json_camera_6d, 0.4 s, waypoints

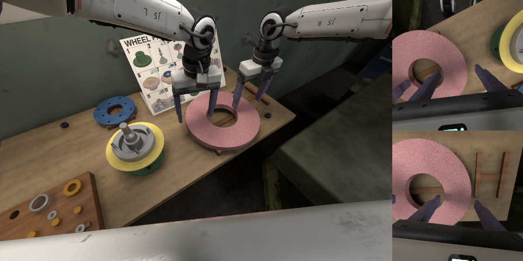R 204 -118 565, 0 59 81, 92 -32 22, 99. L -2 -55 498, -1 59 80, -96 22 -18, 100. Base. Head -5 54. Camera 480, 0 -59 -81
{"right": {"position": [0.204, -0.118, 0.565], "rotation": [-0.387, -0.747, 0.541, 0.922, -0.315, 0.224], "gripper": 0.099}, "left": {"position": [-0.002, -0.055, 0.498], "rotation": [0.283, 0.774, -0.567, -0.959, 0.221, -0.178], "gripper": 0.100}, "base": [0.000, 0.000, 0.000], "head": [-0.095, 0.943]}

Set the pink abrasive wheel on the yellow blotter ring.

{"right": {"position": [0.203, -0.118, 0.564], "rotation": [-0.387, -0.746, 0.542, 0.922, -0.315, 0.224], "gripper": 0.099}, "left": {"position": [0.008, -0.050, 0.515], "rotation": [0.373, 0.752, -0.543, -0.928, 0.301, -0.221], "gripper": 0.100}, "base": [0.000, 0.000, 0.000], "head": [-0.096, 0.943]}
